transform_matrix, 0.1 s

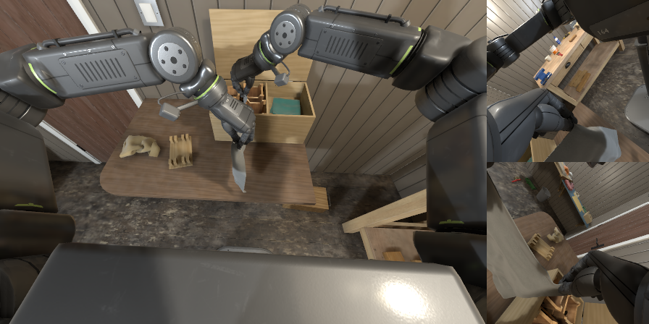R 561 26 312, 31 -1 -95, 4 100 0, 0, tips 13 35 106, 18 41 105, 6 40 106, -8 36 47, -18 35 43. L 367 27 312, 5 -1 -100, 26 97 0, 0, tips 10 -37 105, 19 -41 105, 4 -43 107, -9 -36 47, -18 -35 43. Base. Head 3 57. Camera 124 4 612, 54 3 -84, 5 -100 0
right matrix: -0.952 0.036 0.305 0.561 0.035 0.999 -0.009 0.026 -0.306 0.002 -0.952 0.312; gripper: 0.000; thumb: 0.013 0.035 0.106; index: 0.018 0.041 0.105; middle: 0.006 0.040 0.106; ring: -0.008 0.036 0.047; little: -0.018 0.035 0.043
left matrix: -0.965 0.258 0.053 0.367 0.258 0.966 -0.014 0.027 -0.055 0.000 -0.998 0.312; gripper: 0.000; thumb: 0.010 -0.037 0.105; index: 0.019 -0.041 0.105; middle: 0.004 -0.043 0.107; ring: -0.009 -0.036 0.047; little: -0.018 -0.035 0.043
base: 0.000 0.000 0.000
head: 0.051 1.002

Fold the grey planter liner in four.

right matrix: -0.951 0.053 0.304 0.562 0.051 0.999 -0.015 0.025 -0.305 0.002 -0.952 0.308; thumb: 0.015 0.057 0.096; index: 0.017 0.031 0.102; middle: 0.004 0.030 0.100; ring: -0.009 0.036 0.047; little: -0.018 0.034 0.043
left matrix: -0.964 0.258 0.061 0.369 0.258 0.966 -0.014 0.030 -0.062 0.002 -0.998 0.306; thumb: 0.015 -0.059 0.097; index: 0.017 -0.031 0.101; middle: 0.004 -0.031 0.100; ring: -0.009 -0.036 0.046; little: -0.018 -0.034 0.043
